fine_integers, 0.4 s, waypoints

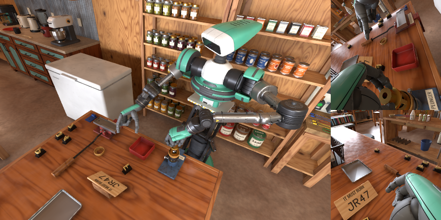R 611 -142 212, 47 41 -78, 66 -75 0, 48, tips 15 4 125, 15 90 126, 6 43 74, -10 40 66, -21 39 60. L 491 64 172, 1 0 -100, -55 84 0, 21, tips 14 -28 124, 24 -64 125, 6 -65 125, -9 -41 57, -21 -40 52. Base. Camera 944 329 794, -62 -47 -62, -64 77 6
61104,-14172,21241,-25863,-9727,-9123,4774,1543,383,12464,1531,9012,12580,633,4302,7377,-973,4020,6606,-2131,3912,5958,49084,6366,17195,-8989,30004,-3,2101,1399,-2833,12401,2413,-6417,12492,592,-6453,12462,-949,-4097,5732,-2132,-4028,5239,0,0,0

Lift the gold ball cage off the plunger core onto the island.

61096,-14223,21174,-25871,-9725,-9120,4839,1530,320,12496,1535,9032,12578,631,4332,7313,-982,4037,6611,-2089,3984,5959,49115,6251,17379,-18724,25194,-96,707,1897,-5045,11699,2232,-5364,12162,524,-5505,12115,-1012,-4252,5593,-2143,-4153,5127,2,-34,2
